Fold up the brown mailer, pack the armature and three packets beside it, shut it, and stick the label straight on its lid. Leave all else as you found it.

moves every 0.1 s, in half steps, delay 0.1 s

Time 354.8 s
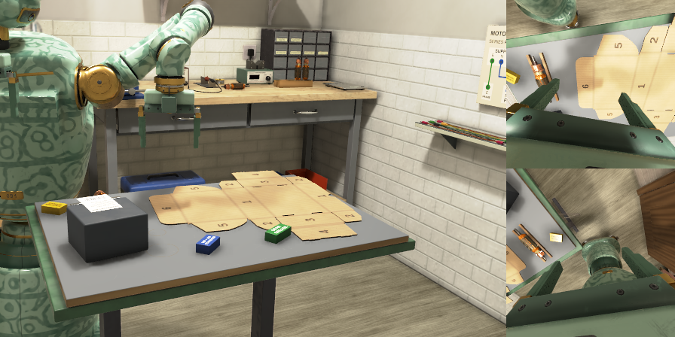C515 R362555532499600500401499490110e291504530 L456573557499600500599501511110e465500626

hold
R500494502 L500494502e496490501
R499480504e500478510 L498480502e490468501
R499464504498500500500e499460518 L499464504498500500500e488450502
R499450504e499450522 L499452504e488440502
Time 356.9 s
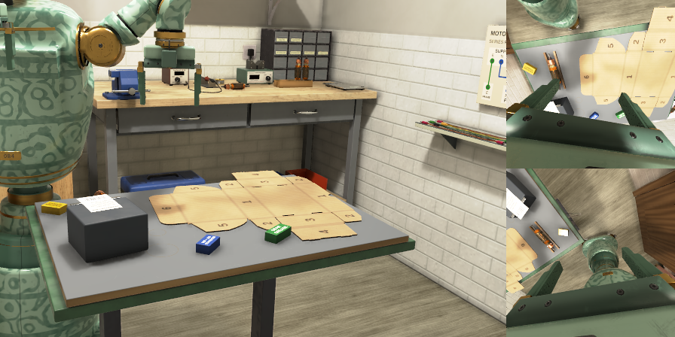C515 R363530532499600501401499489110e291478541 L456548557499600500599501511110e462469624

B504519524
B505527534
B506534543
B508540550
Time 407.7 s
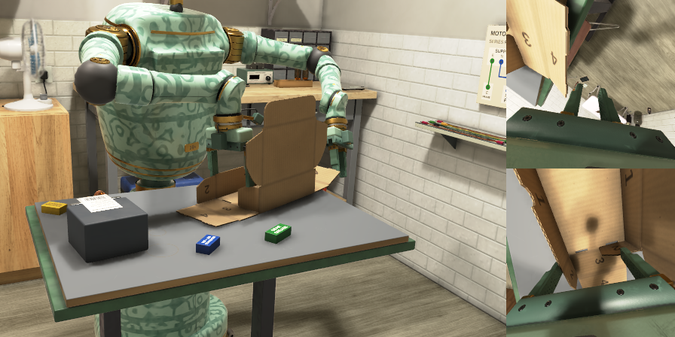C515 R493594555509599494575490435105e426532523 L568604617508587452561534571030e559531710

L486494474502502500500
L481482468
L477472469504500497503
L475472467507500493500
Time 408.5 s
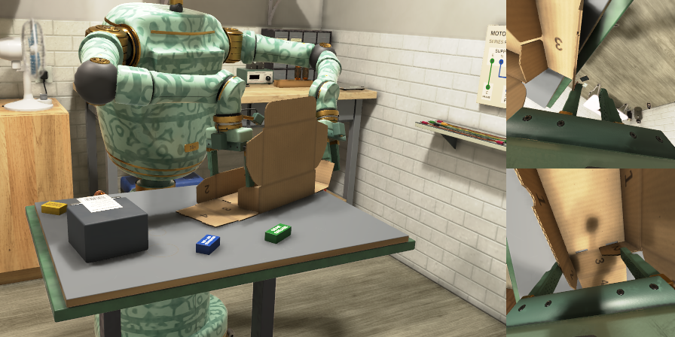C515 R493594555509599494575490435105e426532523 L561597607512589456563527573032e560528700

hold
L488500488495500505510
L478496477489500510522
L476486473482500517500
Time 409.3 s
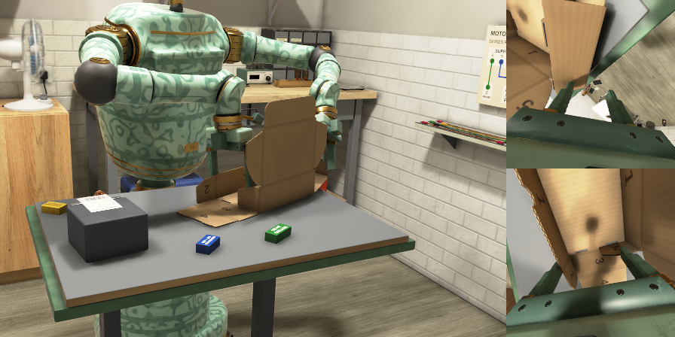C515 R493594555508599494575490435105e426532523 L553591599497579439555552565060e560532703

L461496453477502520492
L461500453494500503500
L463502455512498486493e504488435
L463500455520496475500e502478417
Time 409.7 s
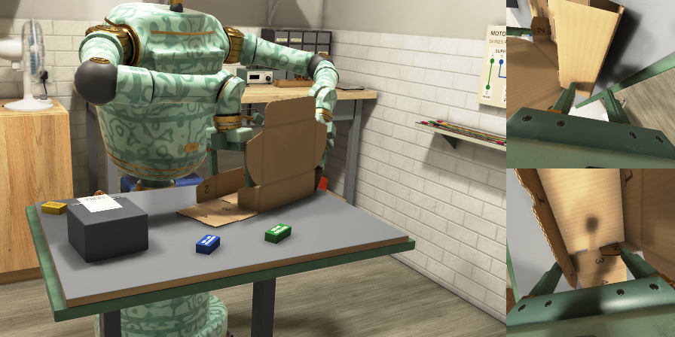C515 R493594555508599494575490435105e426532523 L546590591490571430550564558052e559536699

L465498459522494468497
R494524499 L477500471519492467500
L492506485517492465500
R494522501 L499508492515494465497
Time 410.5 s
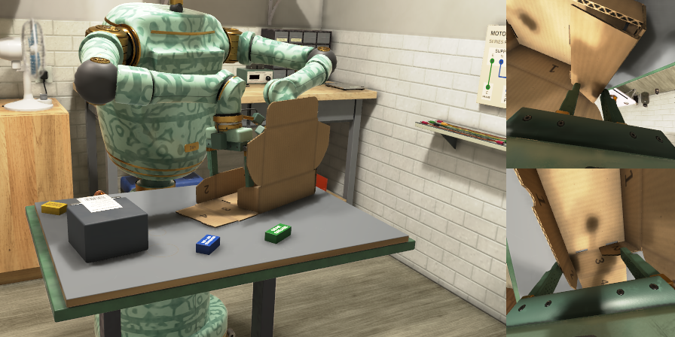C515 R493594555508599494575490435105e426532523 L539591583533581451564519574038e556529670

L502536500511500476495e482510460
L506536501506500485500e488510477
L506532501
L506530501
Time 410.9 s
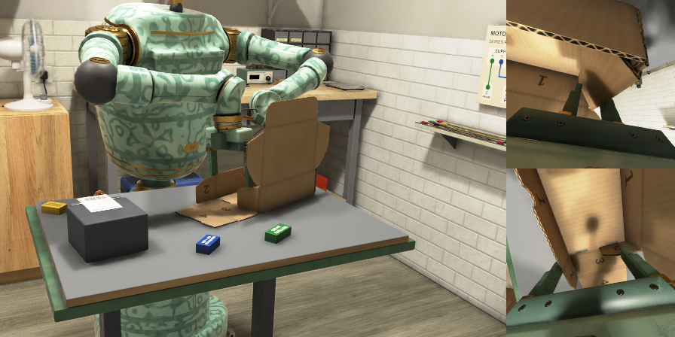C515 R493594555508599494575490434105e426532523 L539597583548577457566501575032e553531662

L504530501502500500497
L504524501
L505522503502500500495
L507522505
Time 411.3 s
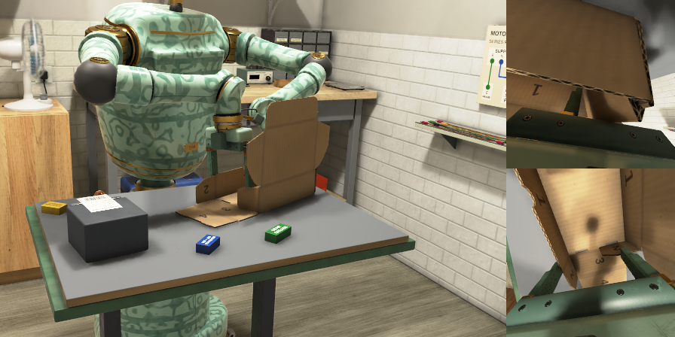C515 R493594555508599494575490434105e426532523 L539601584548577457566501575029e552534662

L509522507498500500490
L511522508498500500490
L509520505496502499490
L507518503496504499491
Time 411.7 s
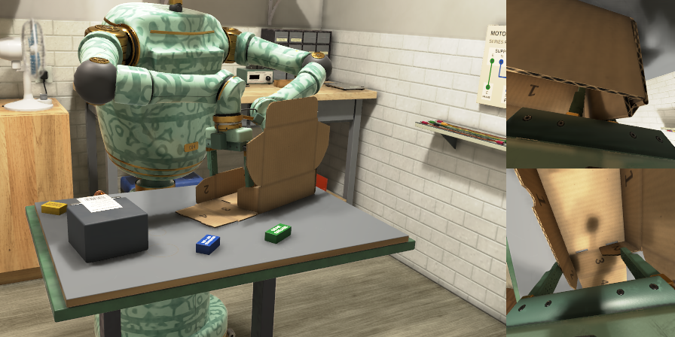C515 R493594555508599494575490434105e426532523 L540601585548578459565500576019e552534663

L504518501
L504518499498502498495
hold
L502516498
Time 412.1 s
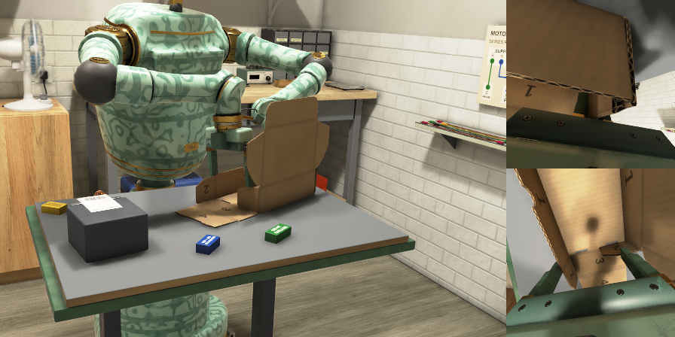C515 R493594555508599494575490434105e426532523 L541602586548578459565500576009e553534664

hold
L502510498
L502506498
L502504498
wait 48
R496520501
R496502499
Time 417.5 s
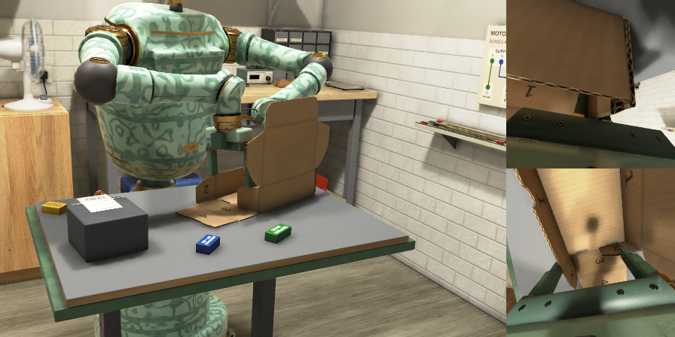C515 R493594555508599494575490434105e426532523 L541602586548578459565500576009e553534664

R493480497507498509500 L502506498
R490462500505498507503 L502510498
R487460508503502504460 L502514500
R479478509502516502460 L502524500
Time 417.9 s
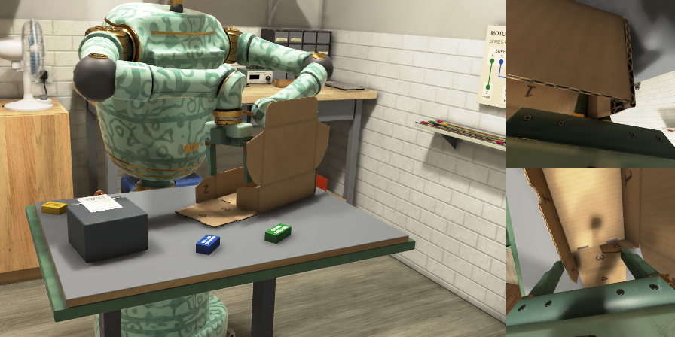C515 R492589554505600496576494435108e426529522 L541602585547578459565500576009e553534664

R470496504504528501460 L502536500498500498500
R464506503505534503460 L502538500498500498495
R466506501503536504460 L500538500498500500497
R468506501502536502460
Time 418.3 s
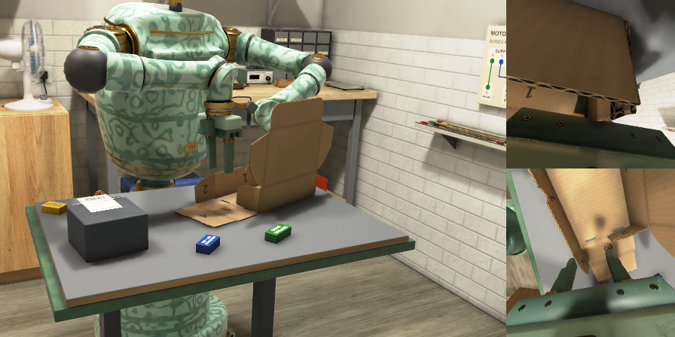C515 R485586556504600497563496422039e421526521 L541602585548577458565500576009e553535664

R468506501502534502500
R466504503502534502500
R466506503502534502500 L502538500498500498505
R468510501502534502500
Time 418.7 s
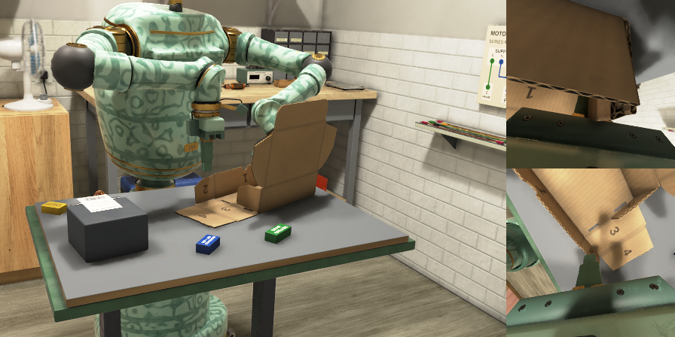C515 R476587558502600498536497407000e413525521 L541603585547578458565501576014e553535664

R472516500502534502500
R484526500502534502500
R496534501504534501500
R502536498502534500500 L506530499495500491497
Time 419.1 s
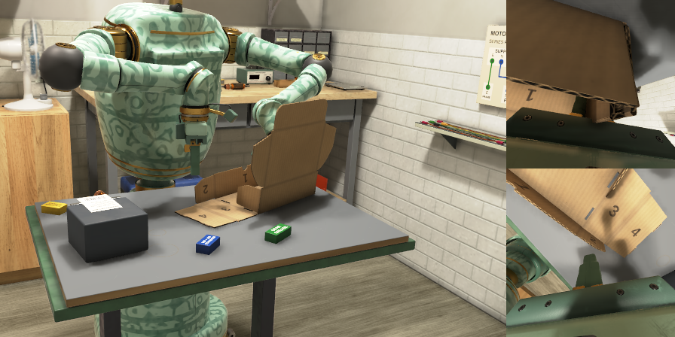C515 R471591558501600499514499401000e410526521 L540603585545579459566502575014e553535664

R507534493502536500500
R525522476502536500500
R545508463502534500500 L506530499496500488514
R558498467500534500500 L504528497502510484500
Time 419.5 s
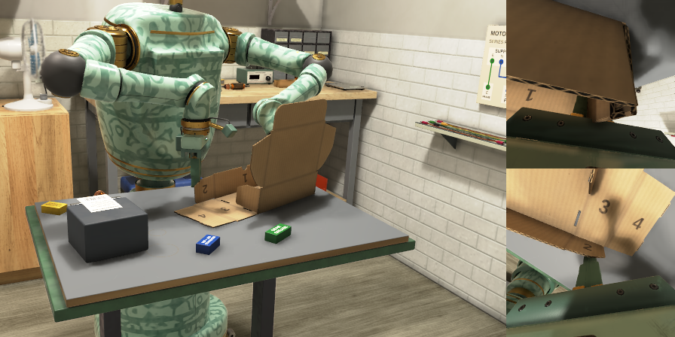C515 R473597556501600500486500401000e411529521 L540603585544580459566502575011e553535664

R562494481500534500500 L503528495507522479517e492506485
R563494501500534500500 L501530496511528476500
R560494519500534500500 L501530496511526476500
R551494541500534500500 L504530497505516481500
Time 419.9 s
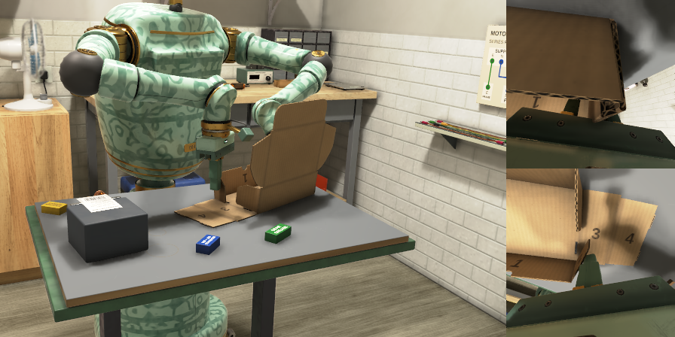C515 R485597552500600500461500408000e422528522 L539603584544580459576491565030e552532662

R540498553500534498500
R525504559500530498500
R511508557502524500500 L506530501495500493500
R505506536502514500500 L509522503488488500500
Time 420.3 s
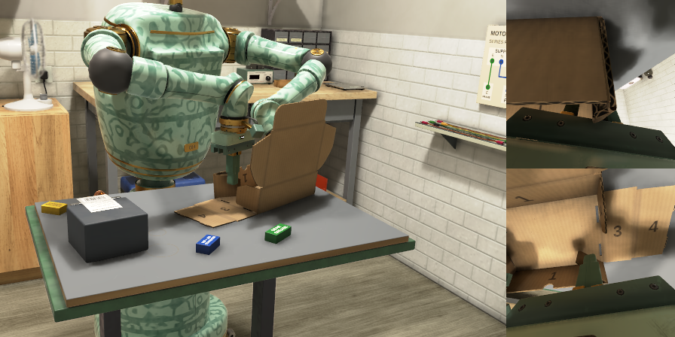C515 R494596563501600500439500421000e435527525 L539603584546579459579485559030e552531661

R503498508 L511512504483476505496
R505474479 L513510506479472505500
R505452455500500498500 L511508504477472506474
R495456430495500495500 L509510503484482502500
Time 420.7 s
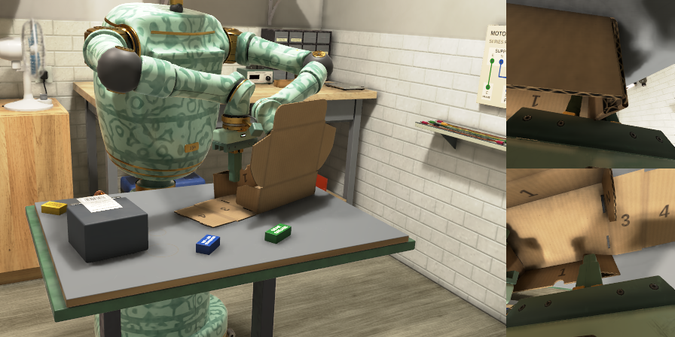C515 R495594566501600500434501425000e436525525 L540603585545579459571495570026e553533663

R482470410488500490530
R473488399486500486500
R471502399485500484500
R469512402488500486500
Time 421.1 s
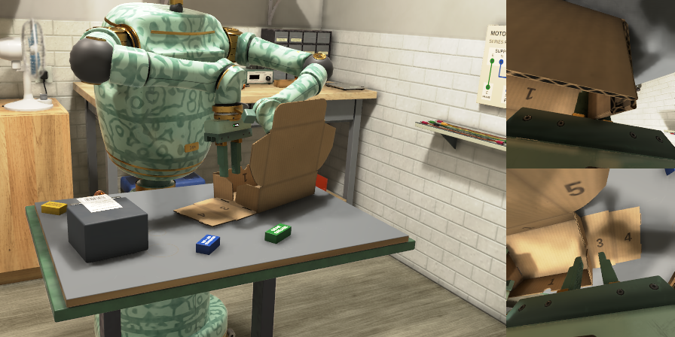C515 R492587547508599493434500425030e422522521 L541602585545579459566501575009e553534664

R467518402488500486500
R467522402486500486500
R466528406486500486500
R464540412485500484500
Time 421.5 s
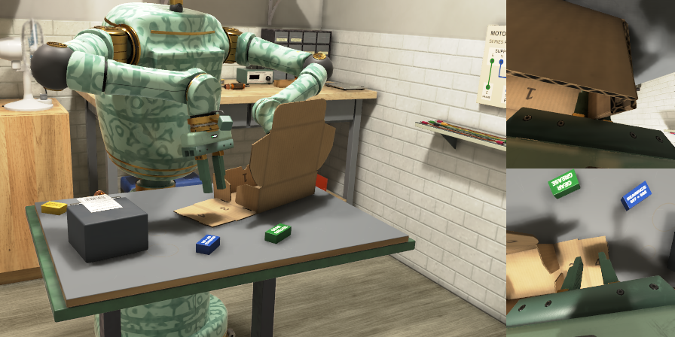C515 R484591526520597484435501424030e404526521 L540602585546579459566501575009e553534664

R466550424486500486500
R477552455491500491500
R494550487
R502542500
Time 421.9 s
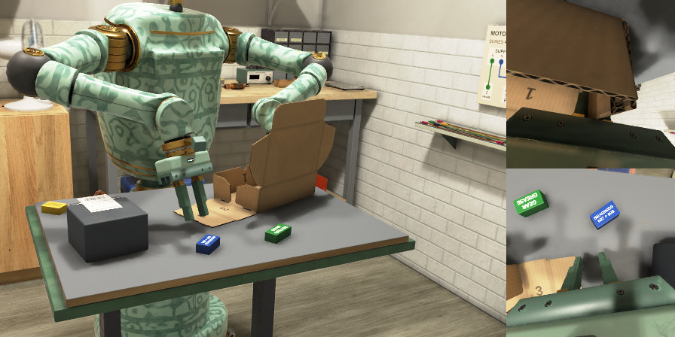C515 R478600510529593476435500424030e393529523 L540602585546579459566501575009e553534664

R502530502
R500516500
hold
hold
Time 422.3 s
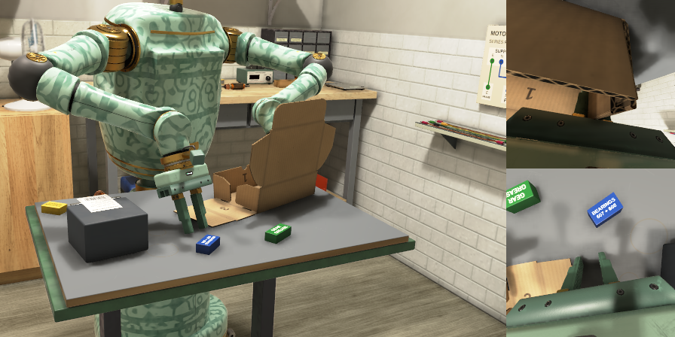C515 R478606510530592475435500424030e393532523 L540602585546579459566501575009e553534664

L504524497e495514497
L504534497495498495508
L504536497
L504536497
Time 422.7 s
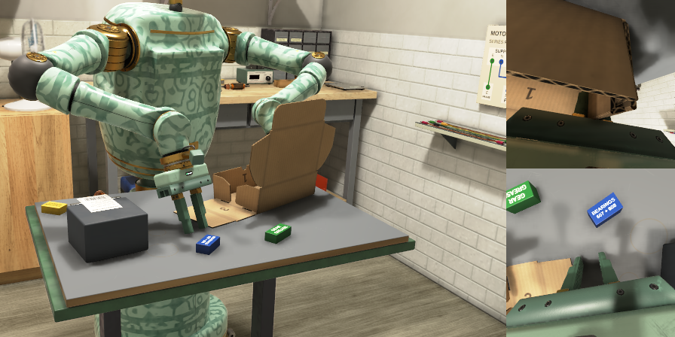C515 R478606510530592475435500424030e394531523 L541603585546579459566501575010e553534663

L504534499495500495506
L504534497495500495510
hold
hold
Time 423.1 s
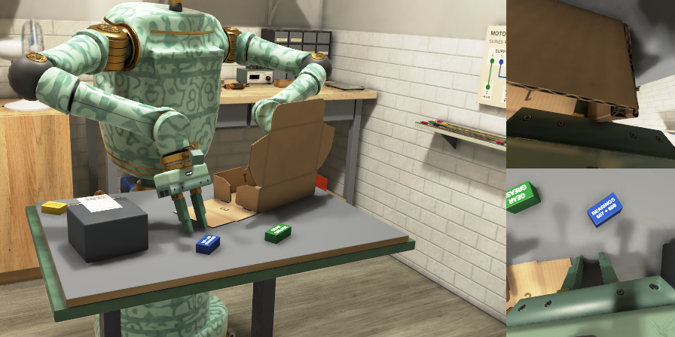C515 R478606510530592475435500424030e393532523 L540603585545579459566501575020e553534663

L506534499
hold
L508532499494498489491
L508532499
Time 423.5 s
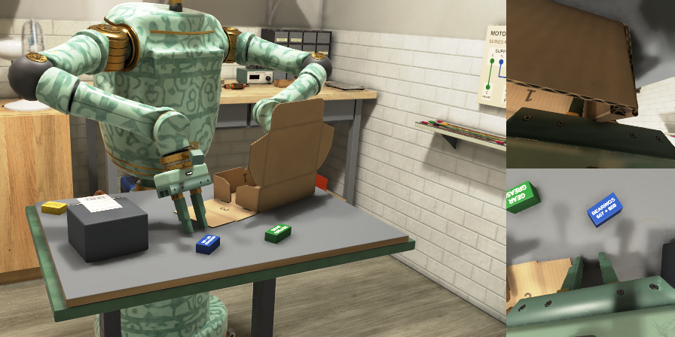C515 R478606510530592475435500424030e393532523 L540604585544580459566502575020e553534664

hold
hold
hold
hold
R500510510502502502500 L508524497493498491489
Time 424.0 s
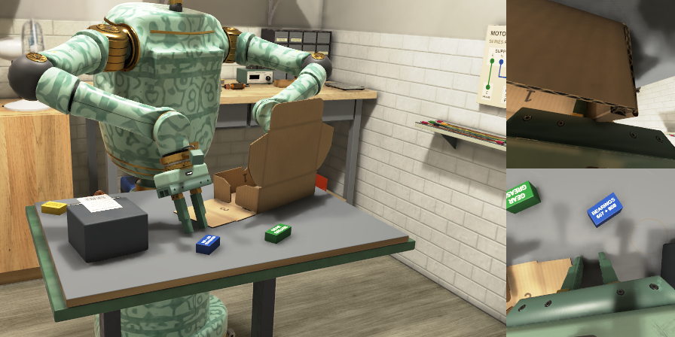C515 R478606510530592475435500424030e393532523 L540604585544580460566501575011e553534663

R501510518 L506518497
R503512522503502504500 L506516497
R507512519e514498496
R506510515506500499500
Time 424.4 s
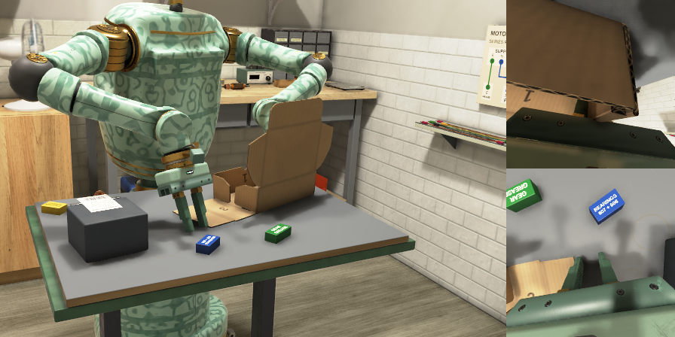C515 R478606512529592474433500426029e394532523 L540604585544580460566501575009e553534663

R505506509509500495500
R506498511518498487500
R506490513527498480500
R513478518529498477500
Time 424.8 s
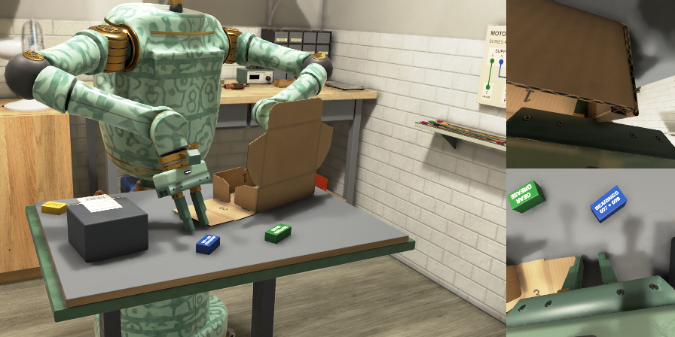C515 R478605513535592482434511426028e392531523 L540604585544580460566501575009e553534664

R517470522525498478500
R515480520516500487500
R510496515509500495500 L506516497491498491500
hold
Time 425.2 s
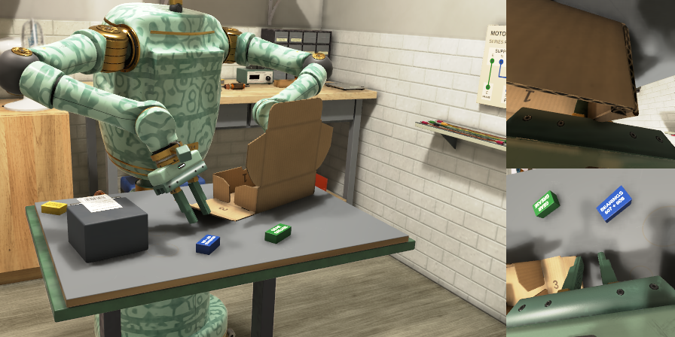C515 R479600514546589493435528429028e386529525 L540604585544580460566501575009e553534664

hold
R509490519
R510478525502500500500
R514480528
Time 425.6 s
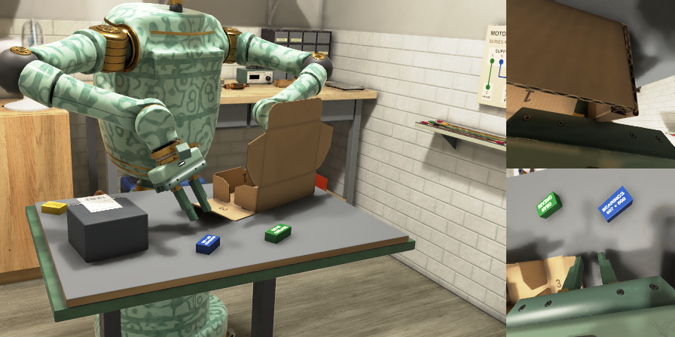C515 R480598515547588493435529429028e386529525 L540604585544580460567501575009e553534664

R516484524502498500493 L508516497
R499488504504498499500
R480494485506500499491
R475516480506500497500
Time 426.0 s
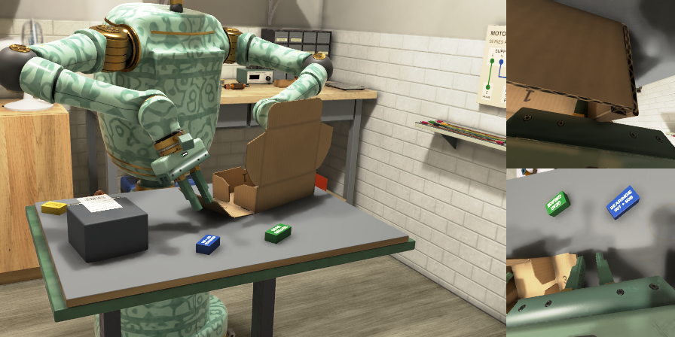C515 R480595518547588495436530430012e385528525 L540604585544580459567501574009e553534664

R479538483
R491548493502500498500
R502544502
R504528501
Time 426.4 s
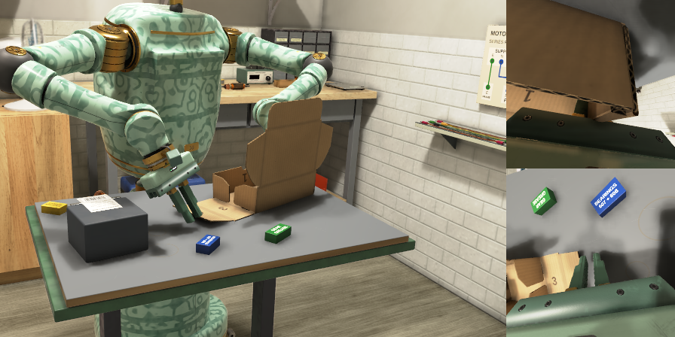C515 R476603515549587497436533430012e382529526 L540604585544580459567501574009e553534664

hold
hold
R512504510500500502494
R519504521
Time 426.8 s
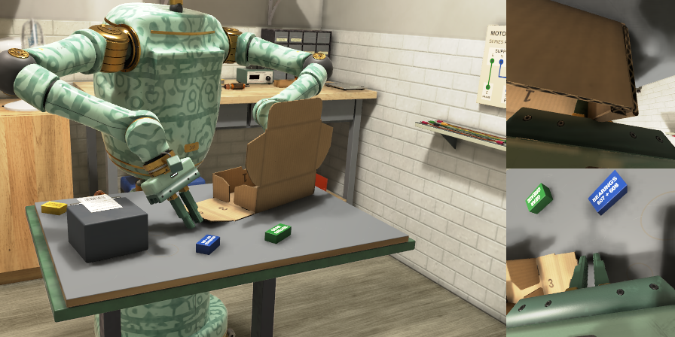C515 R477605515549587496436533430012e383530526 L540604585544580459567501574009e553534664

R519492517500500500506
R511480508500500500522
R512476512500500500500
R519482521498498502511
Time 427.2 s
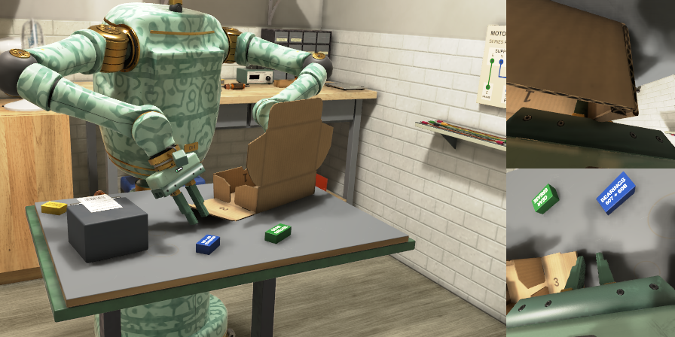C515 R479602517548588495436532430022e385530525 L540604586545580460567500575009e553534664

R525488529497498507500
R526490524493500507500e529494490
R517494516495500505500e523494492
hold
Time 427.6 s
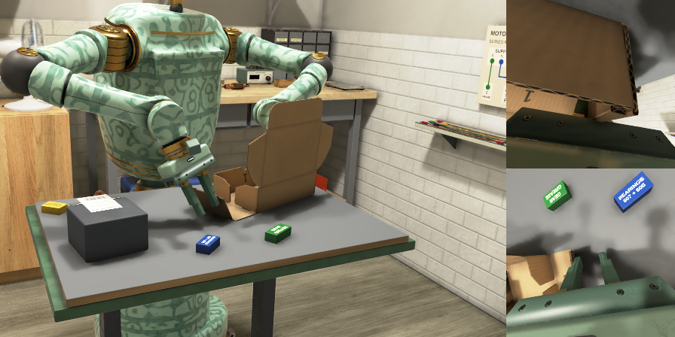C515 R483599522545589492435527429032e389529524 L540604586544580460566501575009e553534664

R502500502
hold
R504502501500500500510
R510498513505500495500
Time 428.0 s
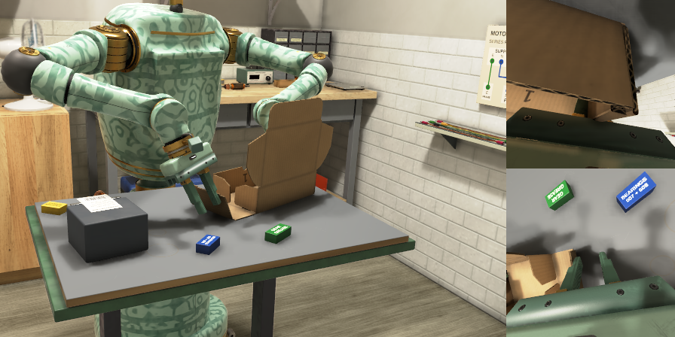C515 R484598523545589492435526429037e390529523 L540604586544580460566501575009e553534664

R518492524513498490512
R520484527520498483500
R524476527523500478506
R529474532525500476500
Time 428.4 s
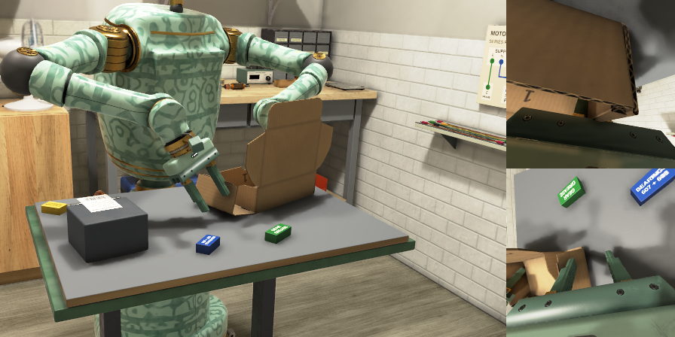C515 R488595528555584503439543433059e388529524 L540604585544580460567501574009e553534664

R536480539527498476500
R541490542527498476500
R543496544523500480493
R539500543505500495500
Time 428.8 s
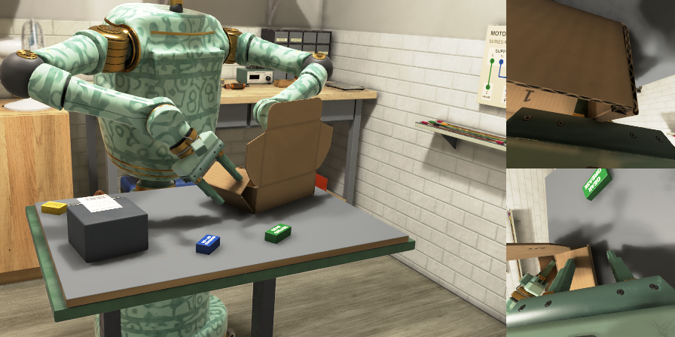C515 R495592536567572517447563442060e389530524 L540604585544580460567501574009e553534664

R537502541483502511491
R537500541470504519500
R536498537466506517497
R526502522464508514500
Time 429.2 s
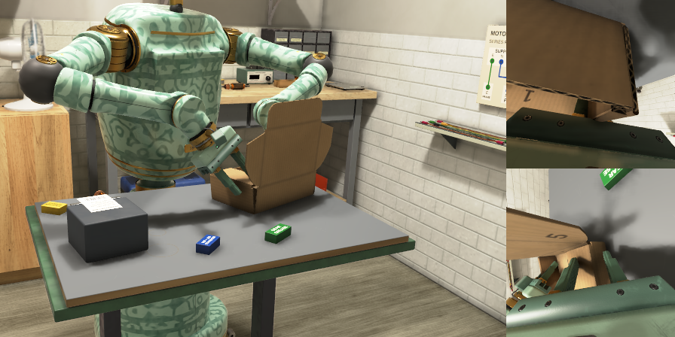C515 R503591546562578507443551436043e399533522 L540604585544580459567501574009e553534664

R513506508463508512500
R504508501465506511497
R502510502465504511494e553500502
R502512500465504511500
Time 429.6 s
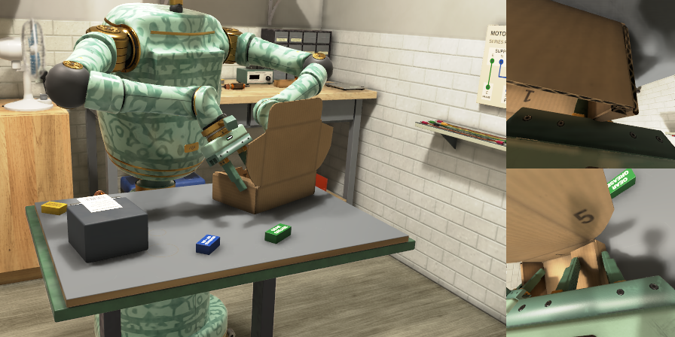C515 R505592547555581481435527429039e412534522 L540604585544580460567501575009e553534664

R502516500467504509496
R502528498469502509500
R500536498475500508495
R499534494486500504500
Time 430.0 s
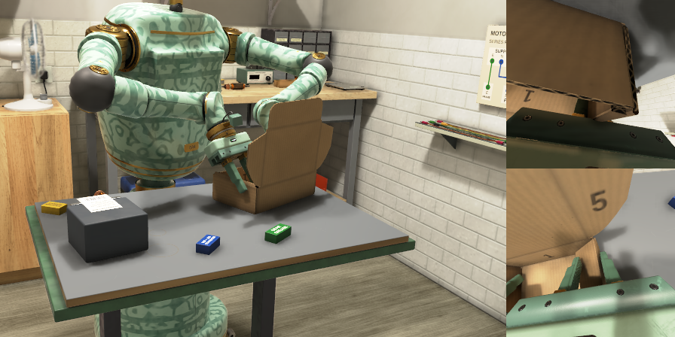C515 R505595547549577459432504426032e423536523 L540604585544580460566501575009e553534664

R497532496
R497532496
R499532494
R499526494
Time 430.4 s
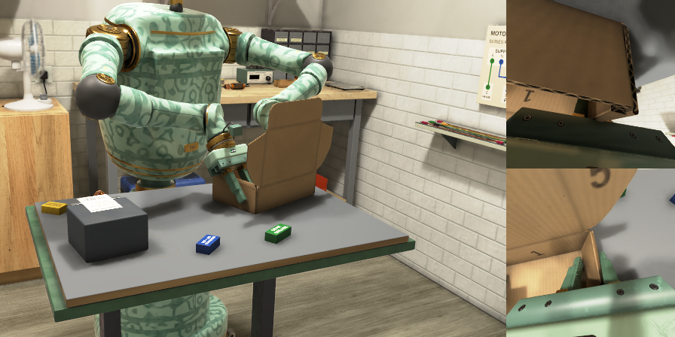C515 R504601547548576457433501426031e425540524 L540604585544580460567501575009e553534664

R497524492500500502493
R495524491
R494522487498500498477 L506516497490496489516
R494522487
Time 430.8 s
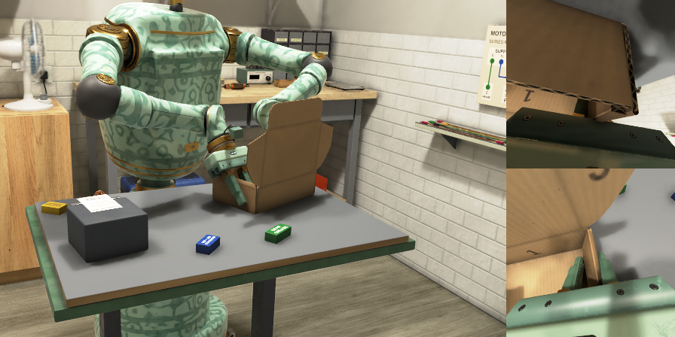C515 R504602546546578457432500427024e425541525 L540604585544580460566501575010e553534664

R499522490 L506518497493498491500
hold
R504518497
hold
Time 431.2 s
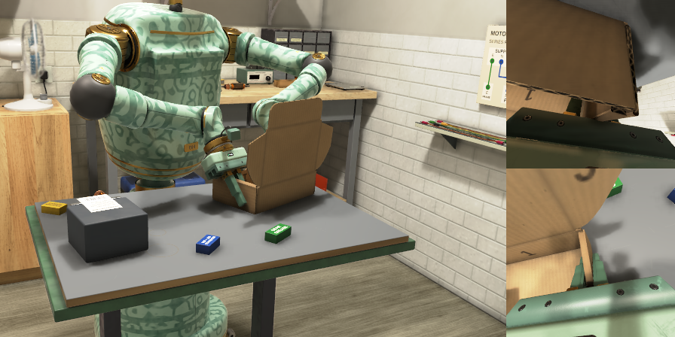C515 R502603545546578457432500426009e423541524 L540603585545579459566502575025e553534664

hold
R504512497 L506508499
R504508499497500496495 L506496499
R504506499497500496495 L504486499
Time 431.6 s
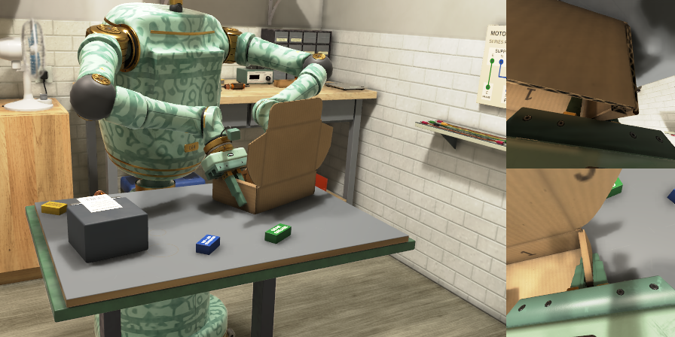C515 R502603545547577457432500426009e423541524 L540603585545579459566502575025e553534664

L502478500495500493500
R502508498 L500470502493508497500e508480515
L498466502492518501500e517474530
R502512498 L496464503492522501500
